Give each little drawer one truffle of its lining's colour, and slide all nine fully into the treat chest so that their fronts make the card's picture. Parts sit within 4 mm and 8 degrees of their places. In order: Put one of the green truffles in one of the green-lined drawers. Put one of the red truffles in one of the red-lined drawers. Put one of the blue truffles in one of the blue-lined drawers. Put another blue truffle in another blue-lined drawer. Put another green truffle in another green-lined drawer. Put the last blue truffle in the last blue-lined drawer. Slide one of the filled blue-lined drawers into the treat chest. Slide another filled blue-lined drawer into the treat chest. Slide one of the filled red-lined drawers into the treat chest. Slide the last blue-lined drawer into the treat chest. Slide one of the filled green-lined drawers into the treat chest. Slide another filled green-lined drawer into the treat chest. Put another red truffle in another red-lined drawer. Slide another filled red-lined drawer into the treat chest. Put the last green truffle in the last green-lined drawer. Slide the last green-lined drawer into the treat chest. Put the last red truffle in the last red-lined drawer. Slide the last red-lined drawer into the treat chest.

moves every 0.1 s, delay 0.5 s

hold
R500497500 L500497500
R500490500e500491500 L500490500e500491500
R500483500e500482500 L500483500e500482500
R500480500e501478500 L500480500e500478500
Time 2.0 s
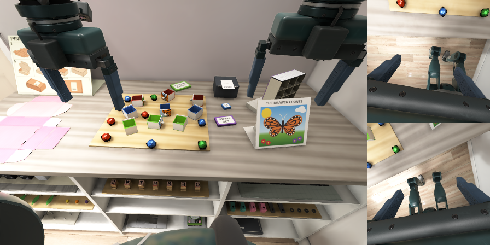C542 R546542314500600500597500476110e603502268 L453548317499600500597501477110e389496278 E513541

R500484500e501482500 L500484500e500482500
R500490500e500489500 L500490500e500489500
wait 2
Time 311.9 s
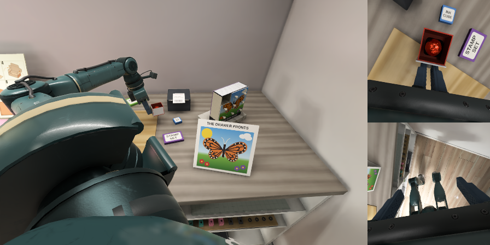C541 R591542258500600500554500416110e601502185 L463610394524597502544491411010e411552328 E557540

L544489481500481500500
L546488480500481500500
L546488479500480500500
L546489479501480501500
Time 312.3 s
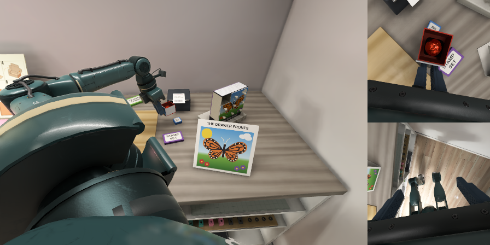C541 R591542258500600500554500416110e601502185 L478606386524597508566490426010e412552329 E557540

L546489480501481502500
L546489482501481502500
L544490484501481503500
L542490485501481503500
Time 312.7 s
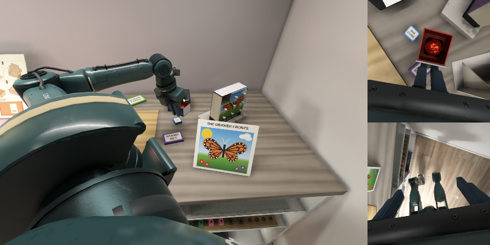C541 R591543258500600500554500416110e601502185 L497601378520597515584491447010e419548337 E557540

L540491488501481503500
L538492491500480503500e551481516
L535493494500480501500e548483511
L533493497500481500500
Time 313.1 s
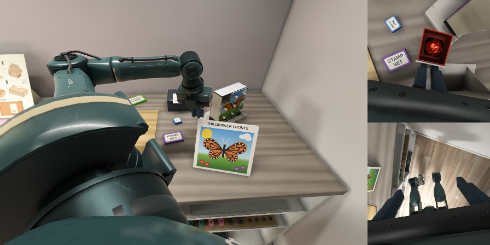C541 R591543258500600500554500416110e601502185 L516596370512597521596495471010e435542349 E557540

L530496500500481499500
L527497504500481499500
L525498507500481500500
L523499509500481500500
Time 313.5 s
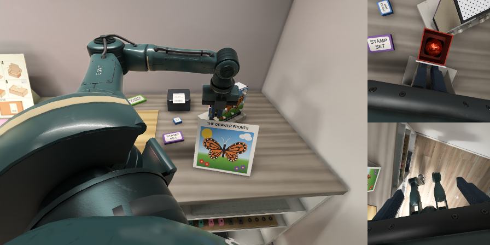C541 R591542258500600500554500416110e600502185 L533592366500597524600499502010e456534356 E557540

L522500510500482501500
L519499511500482501500
L513500512500485501500
L507501511500488500500
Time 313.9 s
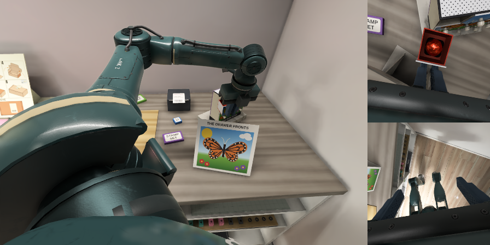C541 R591542258500600500554500416110e601502185 L544591367495597523597499526010e471532357 E557540

L502501507
L500500503
hold
L500500500500500500500
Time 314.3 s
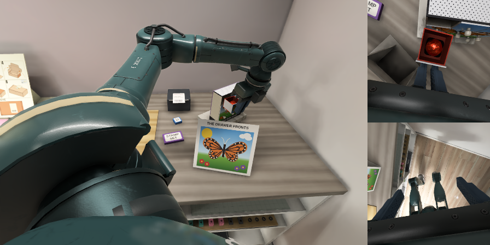C541 R591542258500600500554500416110e600502185 L551591372488597521587501549010e483531356 E557540

L500500500
L499500502500499500500
L497500503
L497500504
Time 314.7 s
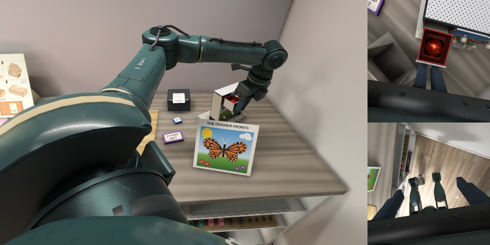C541 R591542258500600500554500416110e601502185 L552591374487597520584500554010e484531356 E557540

L497500505
L497500505
L497500505
L497500505
L497500505e499497500
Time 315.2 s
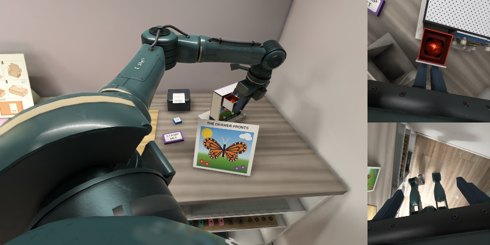C541 R591542258500600500554500416110e601502185 L551591375487597520584500555010e484532356 E557540

L496500505
L497500505
L496500505
L497500504
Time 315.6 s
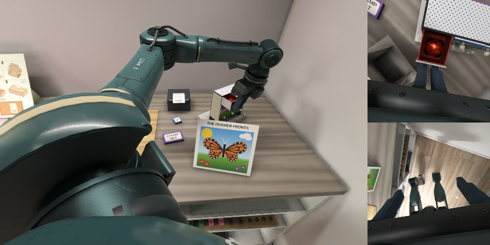C541 R591542258500600500554500416110e601502185 L550591377487597520584500555010e483532356 E557540

L497500504
L497500505
L497500505
L497500505
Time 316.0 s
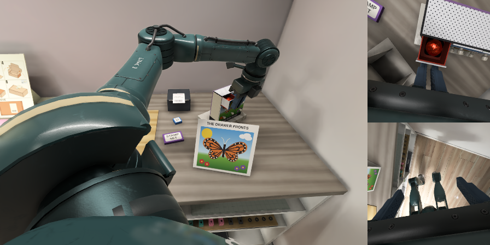C541 R591542258500600500554500416110e601502185 L548592379487597520584500555010e482531356 E557540

L497500504
L496500505
L496500505
L497500505
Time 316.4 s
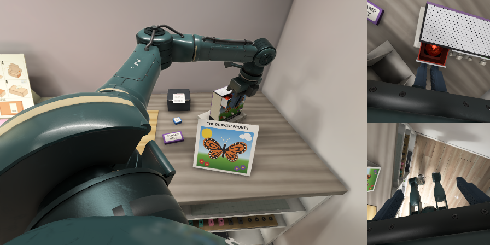C541 R591542258500600500554500416110e601502185 L547592381487597520584500555010e481532356 E557540

L497500504
L497500504
L497500505
L497500505
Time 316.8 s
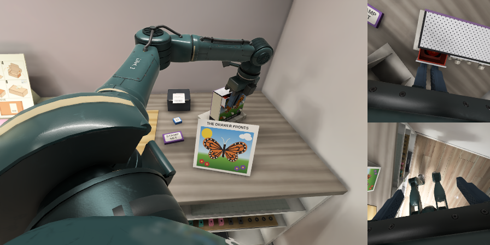C541 R591542258500600500554500416110e601502185 L546592383487597520584500555010e479532357 E557540

L498500504
L498500503
hold
L499500501500499501510
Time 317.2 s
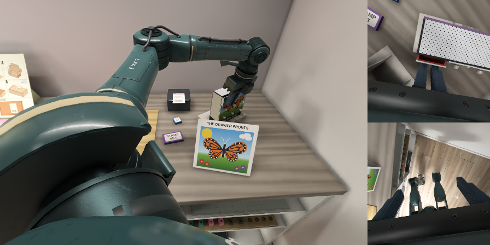C541 R591542258500600500554500416110e601502185 L544592385487597520584500555010e479532357 E557540

L500500500
L500500499500500500500
hold
hold
